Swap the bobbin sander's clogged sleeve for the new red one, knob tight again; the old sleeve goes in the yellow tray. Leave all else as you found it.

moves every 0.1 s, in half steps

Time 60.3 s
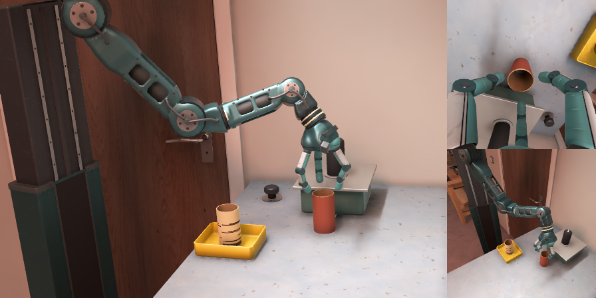C516 R550644633500600500414500552069t500457652i537521652m463521652e469594640

R500568496
R500556500
R500540500
R500520502
R500508500
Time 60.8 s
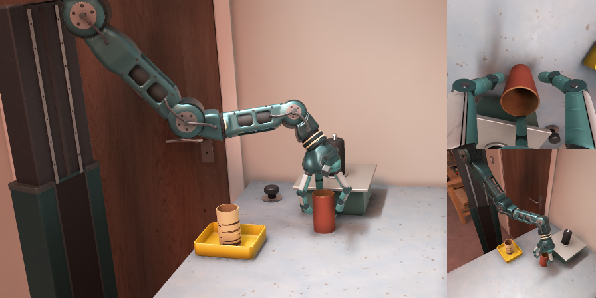C516 R550657633500600500414500552069t500457652i537521652m463521652e469595640

hold
hold
Rt500502500i498499500m502499500
Rt500504500i496498500m504498500
hold
Rt500504500i496497500m504498500
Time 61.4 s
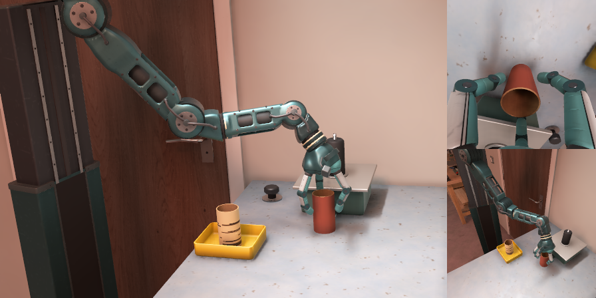C516 R550657633500600500414500552062t500460652i534520652m466520652e469595640

Rt500504500i496497500m504498500
Rt500504500i496497500m504498500
Rt500504500i496497500m504498500
Rt500504500i496498500m504498500
Rt500499500i496498500m499500500
Rt500502500i496498499m504498499
Rt500509498i488493496m513493496
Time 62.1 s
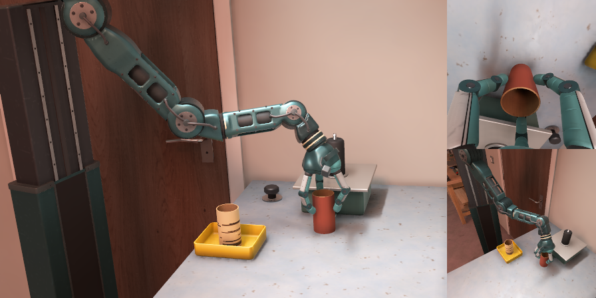C516 R550657633500600500414500552051t500465652i528516652m470517652e469595640

Rt500517495i481489492m521488492
R500496500t500518493i479488490m522487490
R500476500
R500450502t500517494
R502420504500498500500m521487491
R504400508
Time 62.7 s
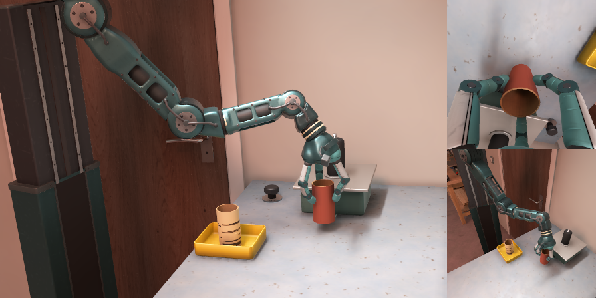C516 R550648633500600500414500551048t500467652i527515652m471517652e469595640

R507390514
R509390523502498500500
R510394533
R514398541500498502500
R519404553
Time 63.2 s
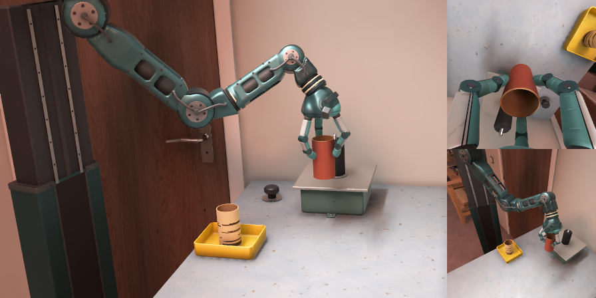C516 R552620640500600500413500550048t500467652i527515652m471517652e476588643

R523410563
R526424576500498500500
R531434586
R533452592
R535466596500498500500
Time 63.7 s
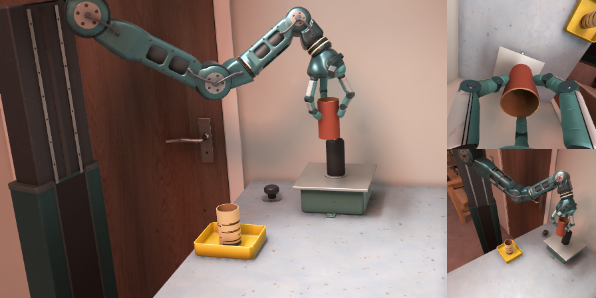C516 R560601659500600500413500549048t500467652i527515652m471517652e487573655

R531486588
R526502576502498500500
R517520549m521487491
R509530525m521486491
R504536506500498498500m521486491
